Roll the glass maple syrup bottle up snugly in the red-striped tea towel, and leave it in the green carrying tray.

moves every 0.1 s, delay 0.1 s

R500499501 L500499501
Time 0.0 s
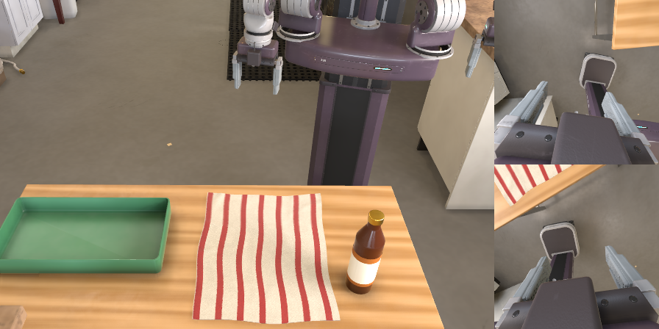C539 R509655521499600500403499526094e528542558 L646631494500600501404500526094e634535550

B502498501
B506492504
B512483508
B518474512
R495502499 B524466516
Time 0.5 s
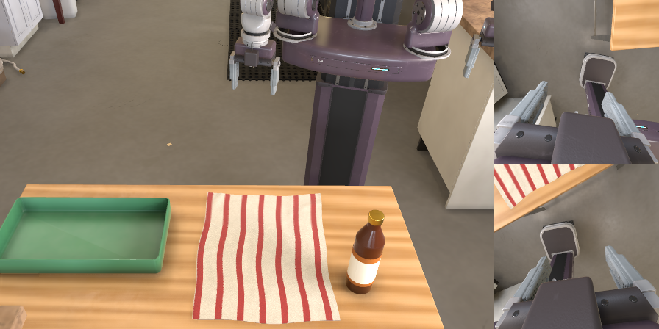C539 R506654519499600500403499525094e525542556 L644631493500600500403499525094e630535549

B529460519
B533455522
B537450525
B539447526
B541445527
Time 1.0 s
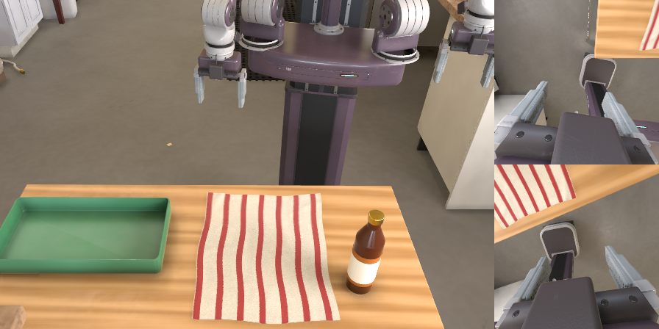C539 R483655501499600500401499517094e502542541 L623631487500600501401500517094e608535542

B542444527
B541445527
B540446526
B537449525
B533455522
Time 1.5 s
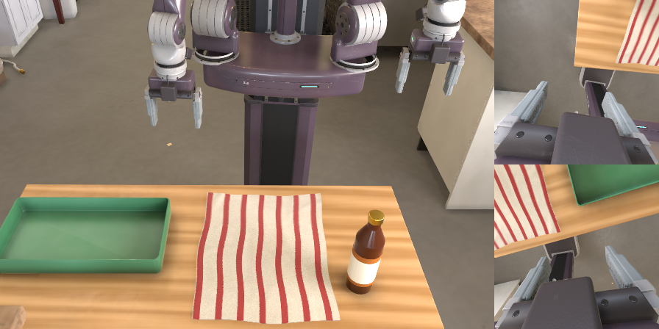C539 R458655477499600500400499507094e473542519 L598631476500600501400500507094e578535530

B529460519
B524467516
B518475513
B512482509
L503500502 B506491504
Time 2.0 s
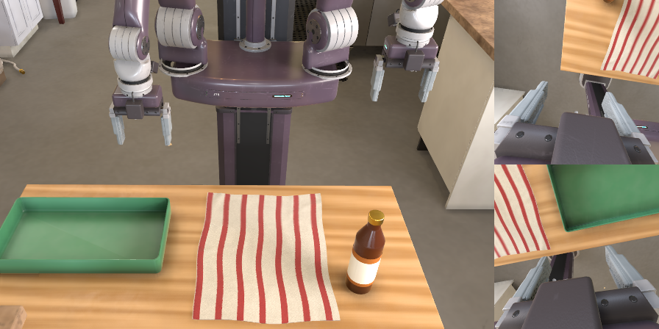C539 R444655461500600500400500501094e455542503 L584631469500600501400500501094e559535521

hold
hold
hold
hold
hold
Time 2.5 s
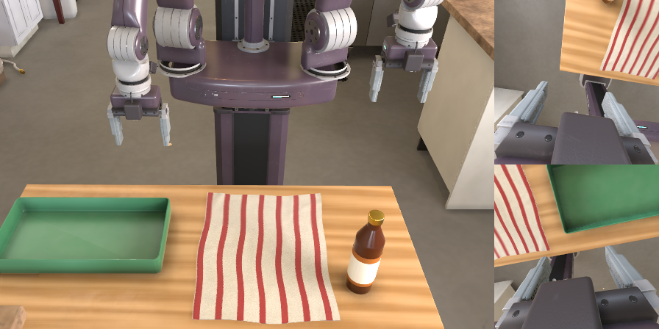C539 R444655460499600500400499501094e453542501 L584631469500600501400500501094e557535520

hold
hold
hold
R504503503500494500496 L498510492494502501500
R507508504500487500491 L495521482489504503500
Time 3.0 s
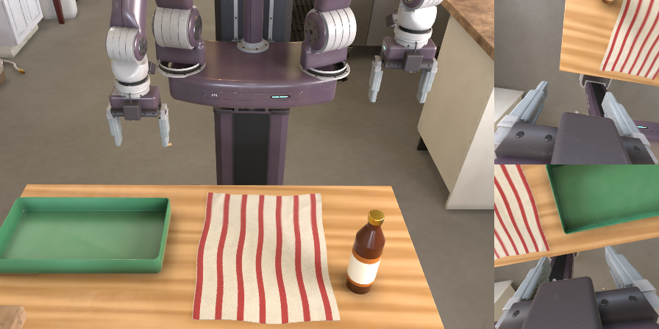C539 R444655460499600500400499500094e453542501 L584631468500600500400500501094e557535520

R509511504500483500500 L494527476485505504500
R509511504500482500487 L493529473483506504500
R510511505500482500500 L493530472482506504500
R510512507500482500495 L492530472482506504500
R510512506499482500500 L494529473482506503500
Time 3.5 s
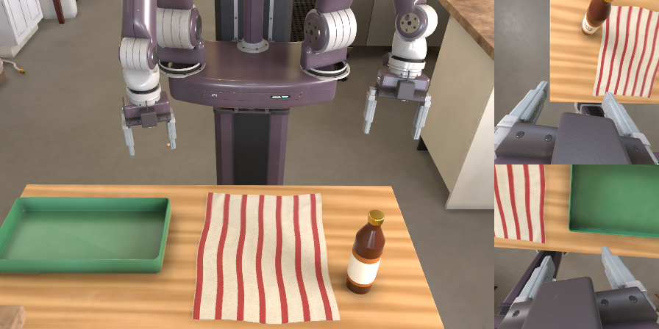C539 R449662463499600500406499466076e455544497 L580648453490595471401494513094e564538508

R510512506499481499495 L494529474481506503500
R509511506500481499500 L495528474481505503500
R509512506500481500495 L495527474481505503500
R510512506500481500500 L494527474481506503500
R510512506500482500496 L494528474481506502500
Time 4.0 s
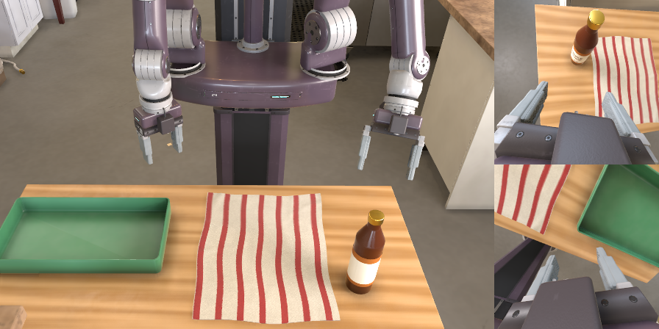C539 R455669465499600500424500435066e457547492 L576664439480581445404494526094e572555497

R510511506500482500500 L495528475482505502500
R510512505500481500495 L494528475482505503500
R510512506500481499500 L493527475482505504500
R510512506500482499495 L493526477483505503500
R510511506500482500500 L495521483486504502500
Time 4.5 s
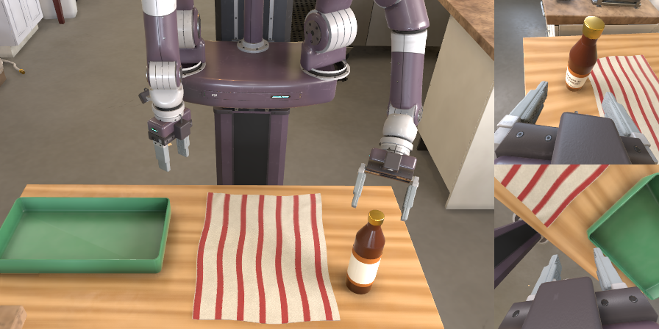C539 R460675468500600500447500415052e460550488 L573678426470562427407497536094e578574489

R510511506499482500495 L496515489489503502500
R509511506499481500500 L497507495
R509512507500481500495 Le493512511
R509512506500482499500 Le492506512
R509511506500483499500
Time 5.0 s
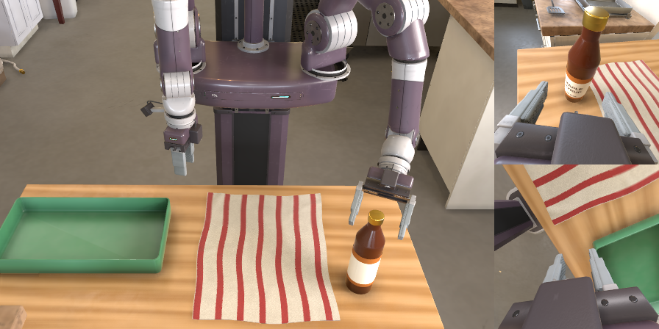C539 R465681470499600500479500402042e464555484 L572684422466552421408500539094e580587485

R507509505500485500500
R505506503500489500500
R503503503 L500500501
R501501502500499500497
R499500501500500500497
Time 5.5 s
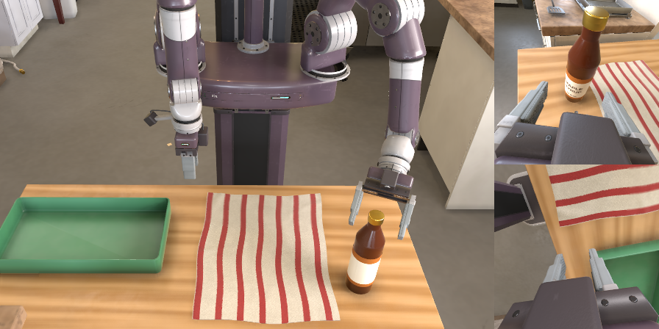C539 R468685472500600500498500400039e467558481 L572684422466552421408500539094e579588487

hold
R499499501
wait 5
R499499502 L499498501
hold
hold
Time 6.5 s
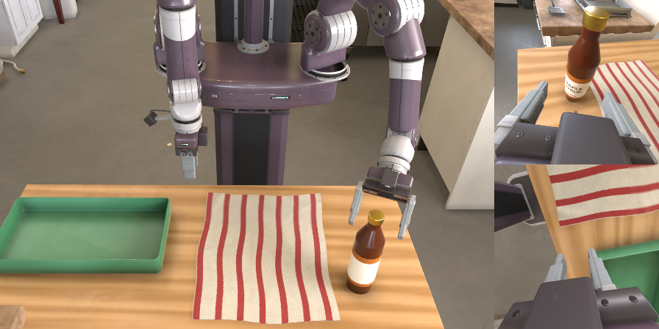C539 R468685472500600500498500400039e467558481 L572684422466552421408500539094e579588487

hold
L495505494
L491511486
L489514481
Re500500499 L489514480e491519489
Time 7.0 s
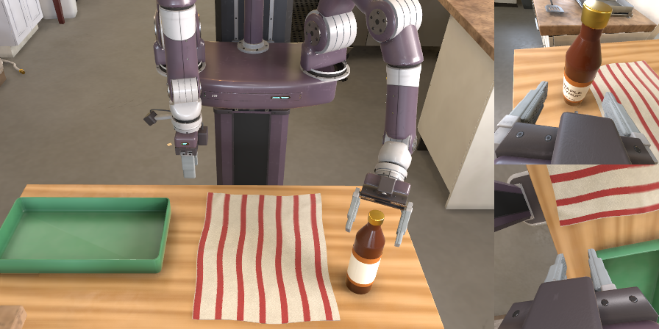C539 R468685472500600500498500400039e467558481 L569688417466552421408500540094e577593483

L488514479499500500500
L488514481
L490512484
L492510486
L495505492
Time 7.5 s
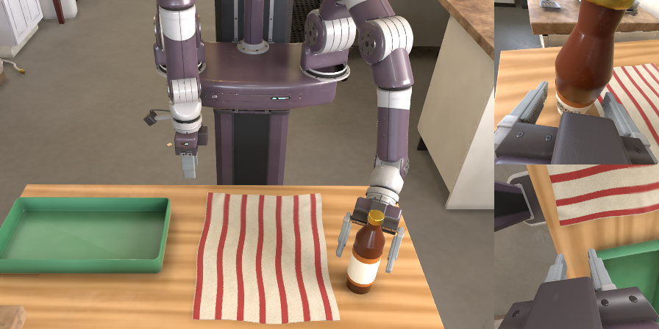C539 R468685472500600500498500400039e467558481 L564695407466551421408500540094e574600478

hold
hold
L500498501500500500460
L500499501500500500460
L500499501500500500460
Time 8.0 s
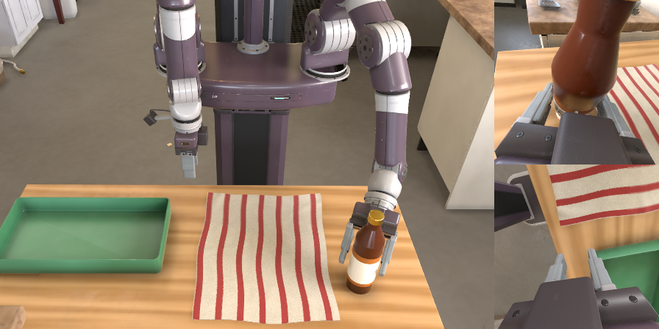C539 R468685472500600500498500400039e467558481 L563696406466551421408500539061e573602477

L499500501500500499490
L499498501500501499490
L499487501500501499490
L500475501500500500500
L500470501
L499473502
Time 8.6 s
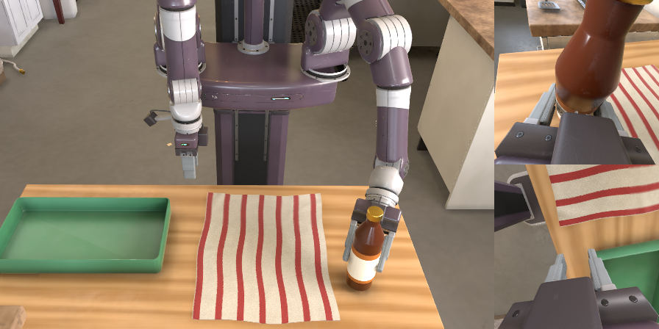C539 R468685472500600501498501400039e467558481 L563692406466552422408500540060e573598478

L499483501
hold
hold
hold
L500496501499500500500
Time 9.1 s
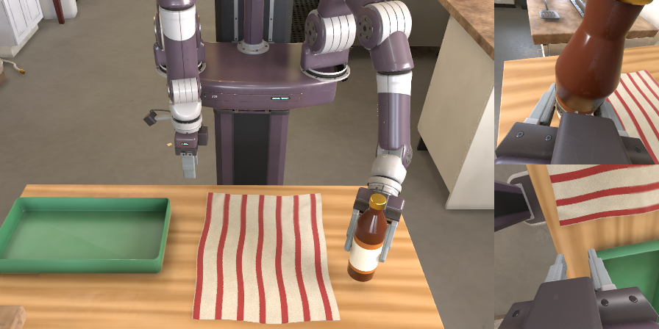C539 R468685472500600501498500400039e467558481 L563686406466552422408500540060e572593480

hold
L498497503501501498500
L496498504505504494500
L493499506508507492500
L492499507509509490500
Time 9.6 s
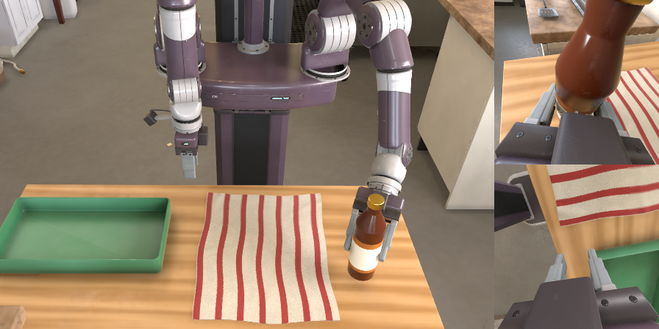C539 R468685472500600500498500400039e467558481 L563686407466556424409502542060e571591480

L493499507510509489500
L493498508511509489500
L493498508511509489500
L493498508511509489500
L493499508511509489500
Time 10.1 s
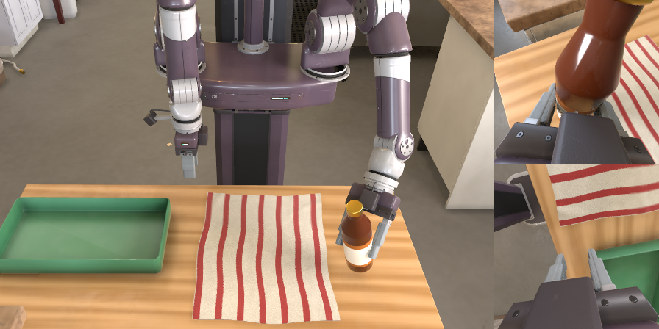C539 R468685472500600500498500400039e467558481 L559686410468576443419509558060e568583478

L494498508511509489500
L494498508511509489500
Re499501504 L494498509511509489500
L494498509511509489500
L494498509511509489500
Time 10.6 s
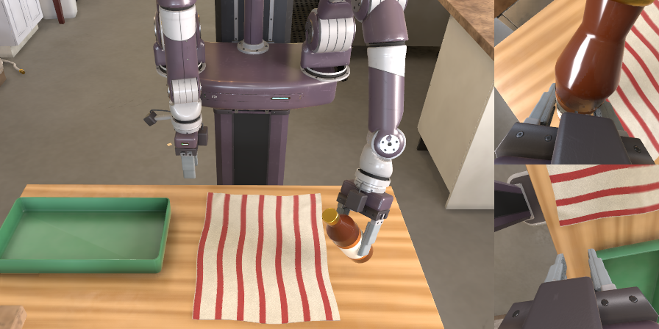C539 R468685472500600501498501400039e467558482 L557687413477591465432511573060e563574470

L494499509510509489500
L493500509510509488500
L492501510509510487500
L492503510508510487500
L490504511507510486500
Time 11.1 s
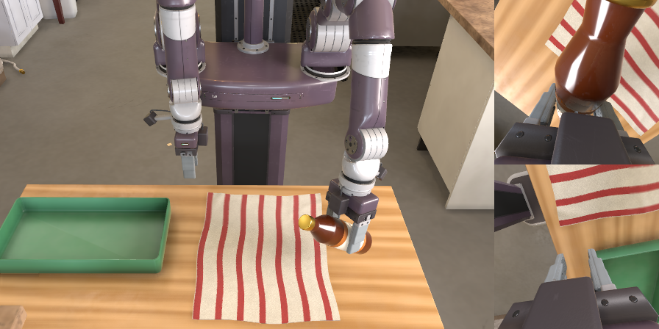C539 R468685472500600500498500400039e467558482 L553687417493599485448509585060e556570462

L489505511506510486500
L488506511505511486500
L487508511504511486500
L486508511504511486500
L485508511504511486500
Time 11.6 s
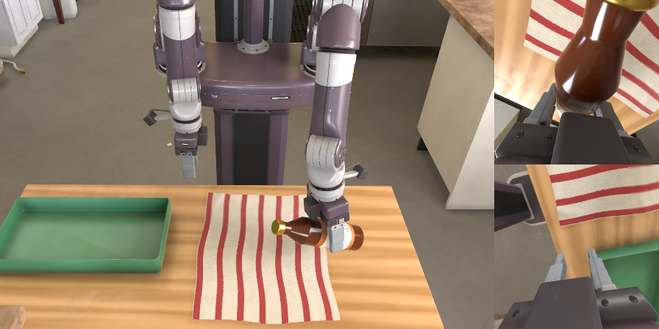C539 R468685472500600500498500400039e467558482 L548691422516599495469510594060e543574460

L485508511504511486500
L485508512504511486500
L480508515504511487500
L470508519504510488500
L462509523505509490500
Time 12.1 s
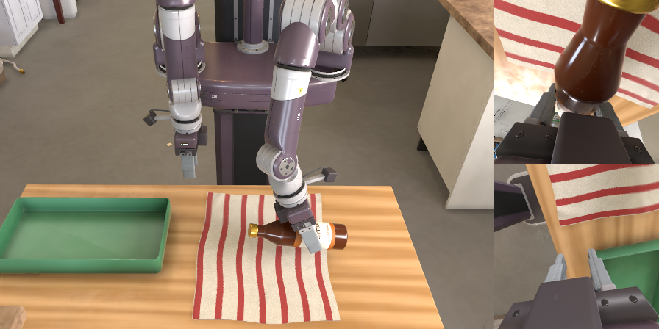C539 R468685472500600500498500400039e467558482 L538697428542591497493507600060e523584462

L458511526505507492500
L467514521503504495500
L483519511
L496519503
L501514501501500501500
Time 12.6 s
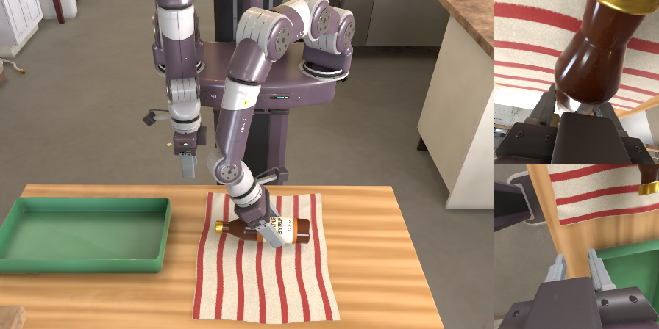C539 R468685472500600500498500400039e467558482 L523705437552585498502502600060e510593465

L501507501
hold
hold
L501501501
hold
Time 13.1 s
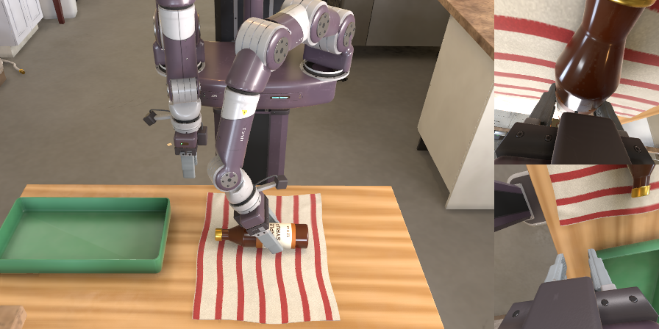C539 R468685472500600500498500400039e467558482 L523709437552586498502501600060e510597464

L502503501500500500520
hold
hold
hold
L500490502501500504500
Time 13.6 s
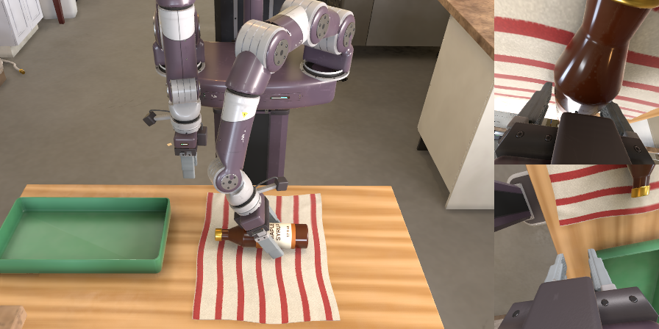C539 R468685472500600500498500400039e467558482 L523710437552586498502501600080e510598464

L500476502501500509500
Re500500501 L500465503501500514496e519453501
L499462504501500517500
L498463506501499519496
L500468509501499520500
